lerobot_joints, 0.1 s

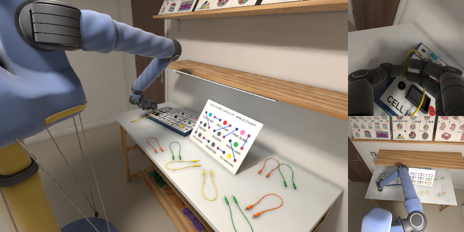R joints 82 10 -130 90 -27 -63 -142, 893 41 72, 84 1 -54, 25 -89 38, 2, tips 0 -14 158, 15 11 160, -15 11 160. Torso joints 889. Base. Camera -293 -876 691, 78 46 -42, 51 -86 1
{"j1.pos": 81.9, "j2.pos": 10.4, "j3.pos": -130.4, "j4.pos": 90.2, "j5.pos": -27.2, "j6.pos": -63.5, "j7.pos": -141.7, "grip.pos": 1, "thumb_x.pos": 0.0, "thumb_y.pos": -13.8, "thumb_z.pos": 158.5, "index_x.pos": 15.2, "index_y.pos": 10.7, "index_z.pos": 159.8, "middle_x.pos": -15.2, "middle_y.pos": 10.9, "middle_z.pos": 159.9, "t1.pos": 888.8, "forward.pos": 0.0, "left.pos": 0.0, "turn_left.pos": 0.0}

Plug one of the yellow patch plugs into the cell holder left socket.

{"j1.pos": 81.5, "j2.pos": 9.8, "j3.pos": -131.4, "j4.pos": 89.5, "j5.pos": -26.1, "j6.pos": -63.4, "j7.pos": -141.7, "grip.pos": 0, "thumb_x.pos": 0.0, "thumb_y.pos": -8.8, "thumb_z.pos": 155.4, "index_x.pos": 15.2, "index_y.pos": 7.0, "index_z.pos": 157.8, "middle_x.pos": -15.2, "middle_y.pos": 7.2, "middle_z.pos": 157.8, "t1.pos": 888.8, "forward.pos": 0.0, "left.pos": -0.1, "turn_left.pos": 0.0}
